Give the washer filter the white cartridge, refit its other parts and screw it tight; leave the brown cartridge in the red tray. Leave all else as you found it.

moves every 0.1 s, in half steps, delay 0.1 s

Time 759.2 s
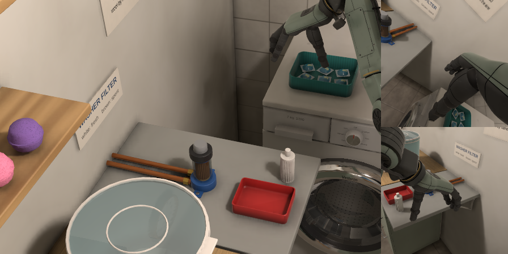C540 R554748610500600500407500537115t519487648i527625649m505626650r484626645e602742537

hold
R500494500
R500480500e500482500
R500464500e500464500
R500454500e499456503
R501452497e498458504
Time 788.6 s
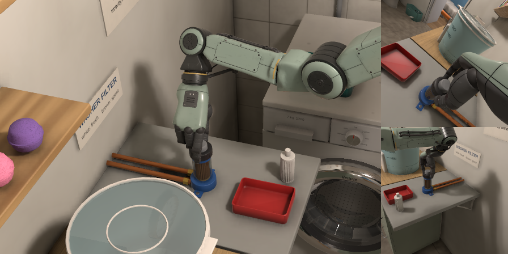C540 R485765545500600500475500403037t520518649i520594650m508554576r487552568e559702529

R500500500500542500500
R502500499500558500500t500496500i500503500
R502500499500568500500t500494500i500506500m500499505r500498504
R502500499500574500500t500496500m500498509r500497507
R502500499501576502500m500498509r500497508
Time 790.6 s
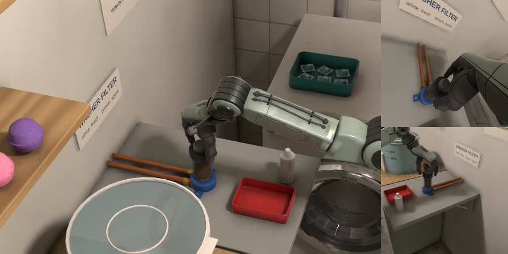C540 R485765545499600500461499592044t519513649i520600650m508552589r487549579e581727498

R499500498499576498500
R500500500499580498500
R500500500501582497500
R500498500501570497500
R500498500499554498500
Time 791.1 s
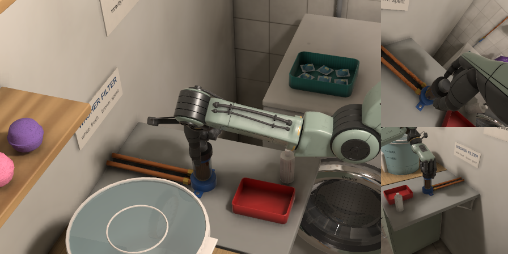C540 R484765545499600501533499594044t519513649i520600650m508552589r487549579e562715499

R500498500499532498500
hold
hold
hold
R500502500499496498500t500502500i500499500
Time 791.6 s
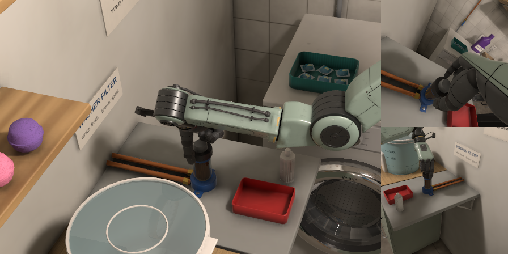C540 R484765545500600501551499586044t519513649i520600650m508552589r487549579e557711500

R500502500499494498500t500505500i500496500
R500500500500494500500t500505500
Rt500505500i500495500
R500500500500496500500t500504500i500495500
R500500500500492500500t500504500i500495500
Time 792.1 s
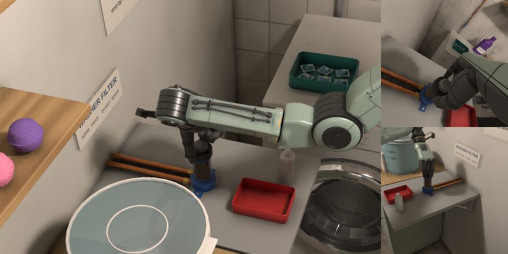C540 R484765545500600500547499588036t519518649i520595650m508552589r487549579e558712500

R500500500500478500500t500499500i500499500
R500500500500458500500t500505499i500495499m500500499r500500499
R502500499500438500500t500511499i501489499m500500496r500500497
R502498499498424501500t500515498i502484498r500500496
R502498499498420501500m500500496
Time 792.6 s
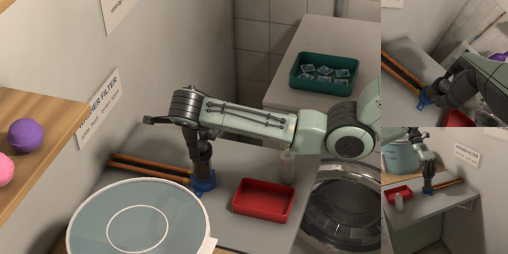C540 R484765545501600500511500599033t520520649i519593650m508552587r487549577e571721498

R502498499501422502500t500516497i502483497m500500496r500500497
R502498499501424502500t500515498m500500496r500500497
R500498500499428503500m500500496r500500497
R501498502498432501500m500500496r500501497
R501498502498434501500m500500496r500501497
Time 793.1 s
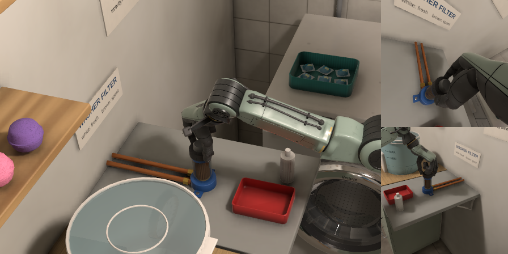C540 R484765545500600500442500582033t520520649i519592650m508552581r487549573e586729499

R501496502499436503500
R501496502499436503500m500501497r500501497
R501496502498436501500
R501496502498436501500
R501496502498434501500t499516498r500501499
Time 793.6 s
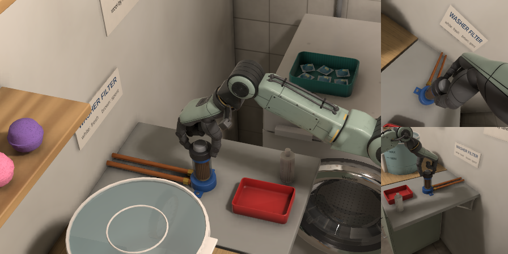C540 R484765545500600501406500533033t520520649i519592650m508553576r487550568e589729504

R501496502498434501500
R499496503498432501500
R499496503497430499500
R499496503497430499500
R498496501497426499500
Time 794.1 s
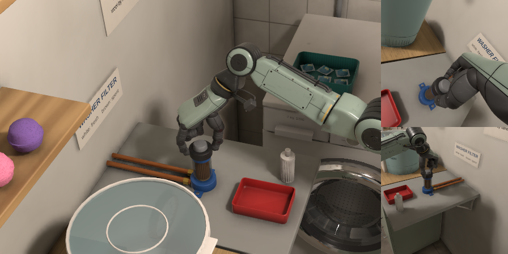C540 R485765545500600501405500470033t520520649i519592650m508553576r487551568e582723514

R498496501497422499500
R499494503498422501500
R498494501500424500500
R498496501499428498500
R498496501499436498500
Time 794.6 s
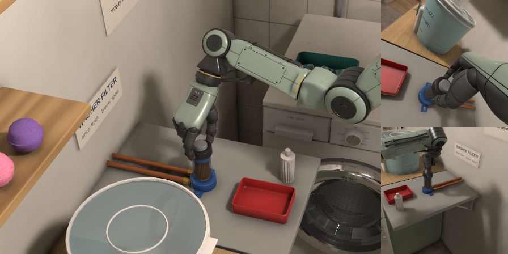C540 R485765545499600501448500414033t519520649i519591650m508553576r487551568e565709526

R498496501499446498500
R500496500499468498500
hold
hold
R500498500
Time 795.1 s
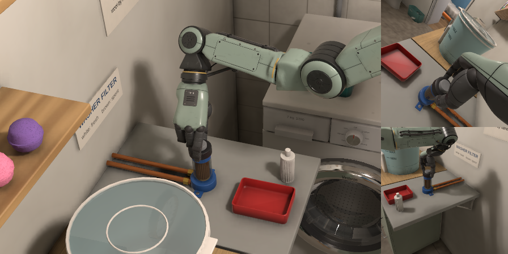C540 R485764545500600500478500402033t519520649i519591650m508553576r487551568e558700530

R500498500
R498490501
R498480501
R500476500500510500500
R502480499500520500500
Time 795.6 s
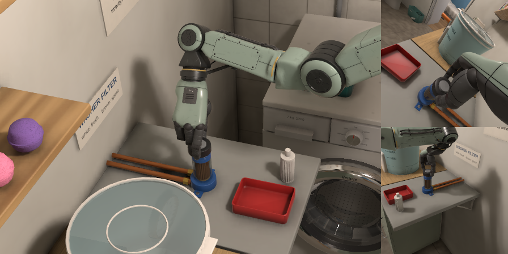C540 R484761545500600500477500403033t518520649i519591650m508553576r487551568e559701529

R502484499500526500500
R500486500500530500500
R500486500500530500500
R500486500500530500500
R502486499500530500500
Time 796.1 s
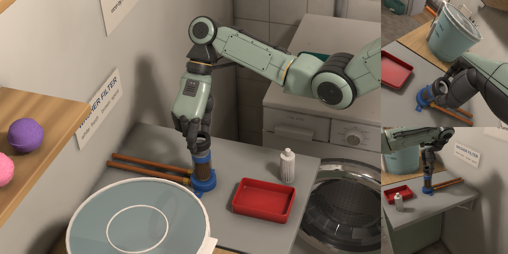C540 R484757545500600500452500412033t518520649i519591650m508553576r487551568e566709526

R501486497500532500500
R496490491500532500500
R493496483500534500500
R491500475500536500500
R487500470500536500500
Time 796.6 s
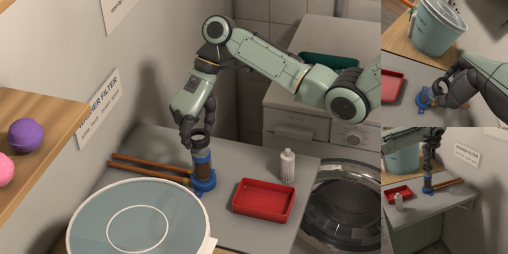C540 R483754543500600500427500431033t518520649i519591650m508553576r487551568e572717520

R487500470500536500500
R489502469501536502500
R489502469501536502500
R489502469500536500500
R487502470500538500500
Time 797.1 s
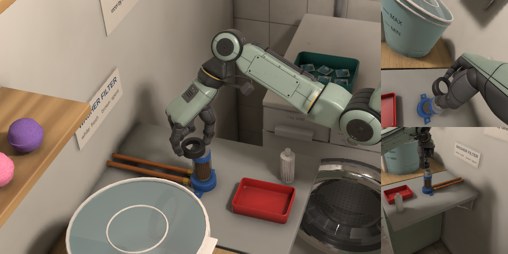C540 R480754534500600500408500461033t518520649i519591650m508553576r487551568e578723511

R487502470501538502500
R489500469501536502500
R489500469500536500500
R489502469500536500500t502516497i502484498m500501500
R488506472501536502500
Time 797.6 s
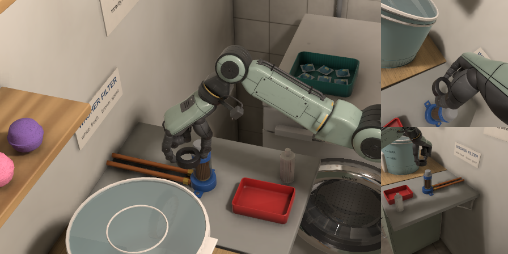C540 R477755526500600500400500496033t518520649i519591650m508554576r487551568e582727502

R491530475500534500500
R492558481500532500500
R495584489500528500500
R499600496500522500500
R501600502501516502500
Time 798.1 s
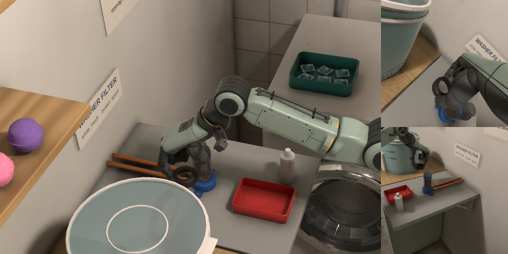C540 R475769521501600500403501525034t519520648i519592650m508554576r487551568e587729496

R503594501501514502500
R502576499501512502500
R500558500501510502500
R501538502
R500524500
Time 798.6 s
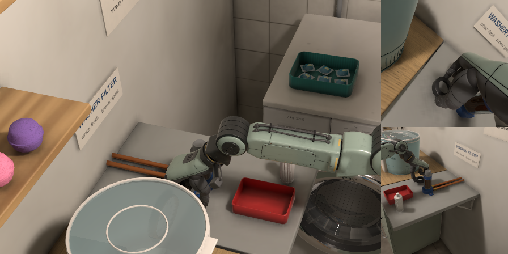C540 R475790521500600500407500537034t519520648i519592650m508554576r487551568e588730495

R500510500
hold
hold
hold
Rt502513498i502487498
Rt501505500i501495500
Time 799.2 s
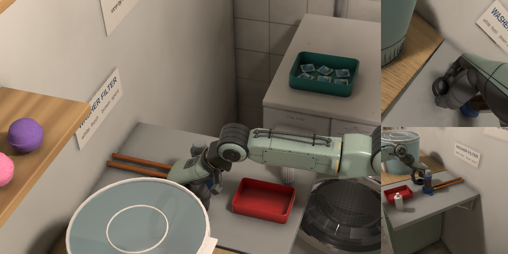C540 R475792521500600500407500537035t519519649i520592650m508554576r487551568e589730495

Rt500499500i500501500
hold
Ri500501500
Rt500499500
Rt500498500i500502500
Rt500493500i500506500m500499503r500499503
Rt500492500i500508500m500499507r500499506
Rt501494500m500500507r500499506
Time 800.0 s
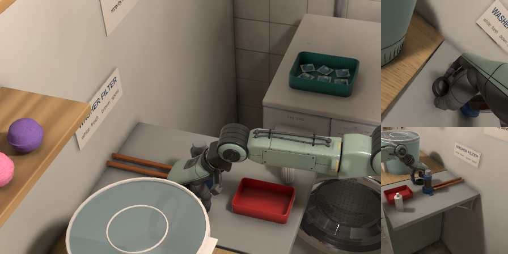C540 R475792521500600500407500537045t519513649i520599650m508553579r487550571e589730495

Rt501498500i500502500m500500507r500499507
Rm500499506r500499506
Rm500499505r500499505
Rm500499504
Rm500500502
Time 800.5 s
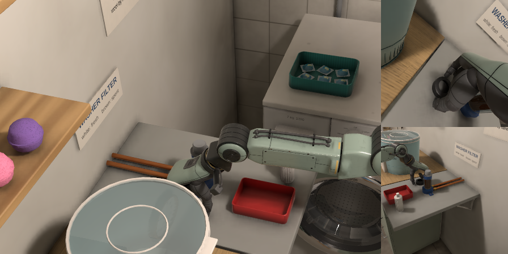C540 R475792521500600500407500537047t520511649i520602650m508552589r487549580e589730495

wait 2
R500488500t500504500i500498500
R500474500t500508500i500494500
R500452500t500510500i500491500
R500432500t500505500i500490500
R500412500t500503500i500495500
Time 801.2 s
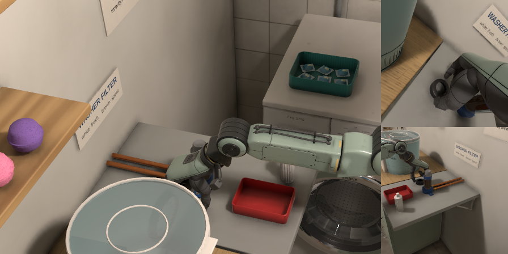C540 R475784521500600500407499537035t520519649i520594650m508552590r487549580e589730495

R501400502t500503500i500497500
R502394506t500499500i500498500
R506400516t500504500i500493499m500500499r500500499
R515424545t500501500i500499500m499500500r500499500
R529454577t500502500i500501500
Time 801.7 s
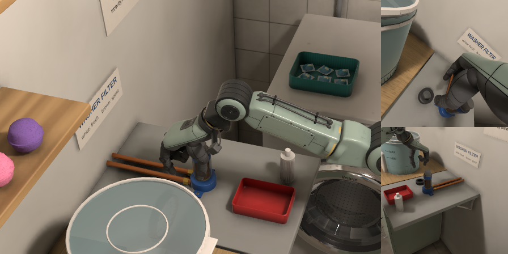C540 R476758523499600500407499536029t520522649i520587650m508552589r487549579e585728497

R536478594m500500501r500500501
R535498592
R524522565
R514540536
R506540513
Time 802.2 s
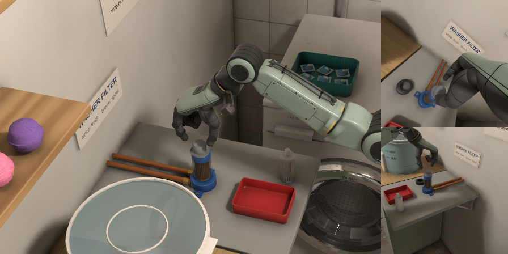C540 R484757545500600500407500536029t520522649i520589650m508552590r487548580e588729504

R501528502
R499514498
R502506499
hold
hold
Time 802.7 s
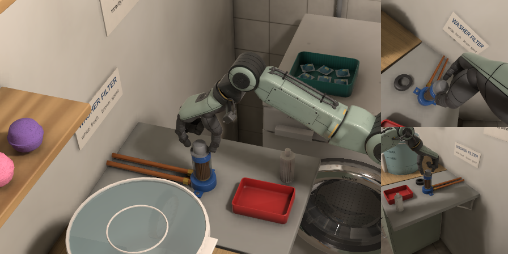C540 R484762545500600500407500537029t520522649i520589650m508552590r487548580e589729503

Rt500502500i500498500
Rt500505500i500495500
Ri500495500
Rt500504500i500495500
Rt499504500i500495500
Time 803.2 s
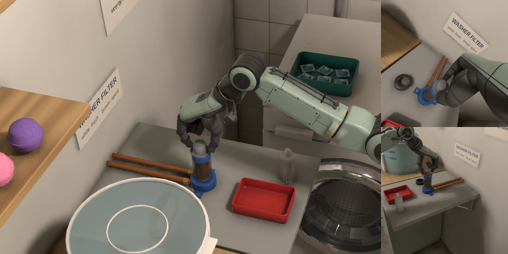C540 R484762545500600500407500537022t520527649i520584650m508552590r487548580e589729503

Ri500494500
Rt500504500i501494500
Rt501500500i500498500
Rt501504499i501496499m500500499r500500499
Rt501508498i501492498m500500496r500500496
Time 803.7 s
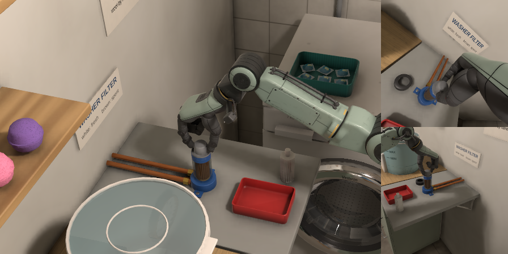C540 R484762545500600500407500537018t520529649i521580650m508552590r487548580e589729503

Rt500511497i501490497
Rt500510498m500500496r500500496
Rt500511498i501490497m500500496r500500497
Rm500500496r500500497
Rt501511498i501490498m500500496r500500497
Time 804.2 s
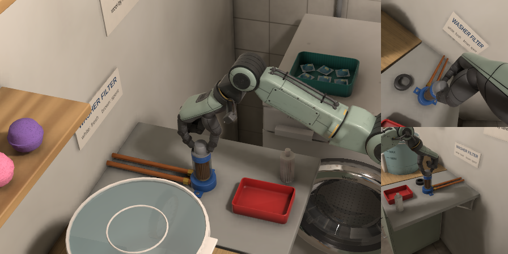C540 R484762545500600500407500537016t519530648i520579650m508553583r487549574e589729503

R500498500m500500496r500501497
R500488500
R501476504t501510498m500500497r500501497
R508470519
R517472537m500501497r500501497
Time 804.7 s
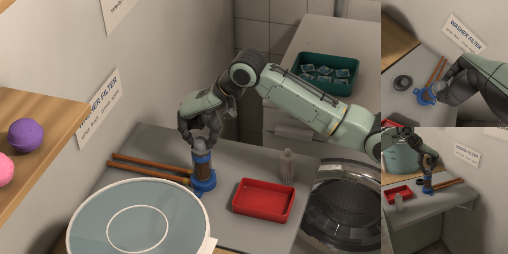C540 R485758547500600500407500537016t519531648i520580650m508553578r487550569e588729504

R529484565
R536500584
R538526583r500501499
R531550568
R519576540
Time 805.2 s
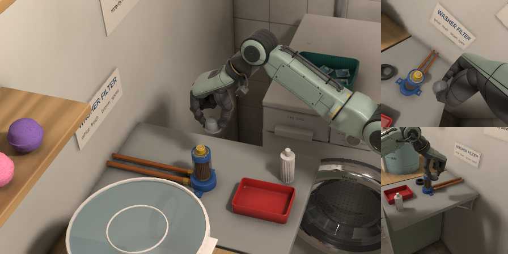C540 R494762567500600500407500536017t520531648i520580650m508554576r487551567e590728511

R506594513
R502598499
R501588497
R499572498
R499554498
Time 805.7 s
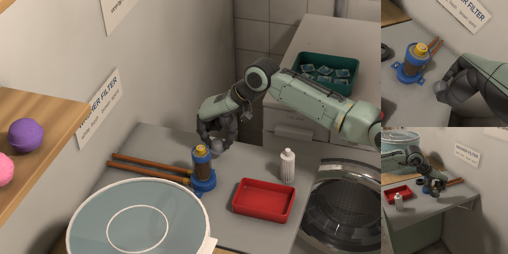C540 R495786568500600500407500537017t520531648i520580650m508554576r487551567e593729510

R501534497
R501522497
hold
R500502500
hold
